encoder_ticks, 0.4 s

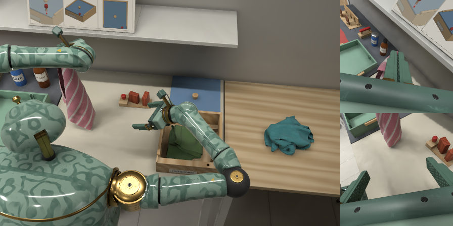R joints 114 80 -93 125 143 -52 -29, 467 -194 201, 24 81 -53, 96 -28 1, 109. L joints 165 4 -114 91 141 -136 161, 534 110 436, 64 65 -41, 72 -69 2, 2. Torso joints 202. Base. Camera -340 -425 1213, 64 10 -77, 18 -98 2
3340,2962,993,3470,3679,1452,1716,109,3925,2090,749,3081,3654,503,3882,2,202,0,0,2048

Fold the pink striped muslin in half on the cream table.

3340,2962,993,3471,3678,1453,1717,109,3900,2159,817,3161,3578,514,3806,0,202,0,0,2048
